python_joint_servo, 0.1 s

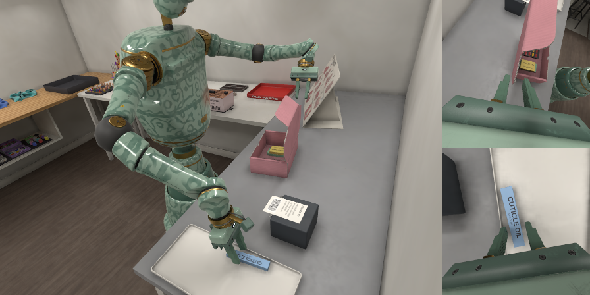R joints 70 69 -97 77 94 -49 30, 484 -517 30, 26 -3 -96, -6 -100 1, 38. L joints 69 39 -56 79 129 -96 -30, 552 166 228, -2 -62 -78, -100 1 1, 27. Torso joints 345. Base. Camera 690 -937 671, -39 76 -52, 92 38 -13
right.servo_j([1.230, 1.196, -1.701, 1.340, 1.641, -0.861, 0.529])
right.gripper.move(0.038)
left.servo_j([1.209, 0.687, -0.983, 1.376, 2.248, -1.684, -0.521])
left.gripper.move(0.027)
torso.move(0.345)
base.move(0.000, 0.000, 0.000)

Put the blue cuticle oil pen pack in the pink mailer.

right.servo_j([1.212, 1.175, -1.701, 1.311, 1.641, -0.843, 0.518])
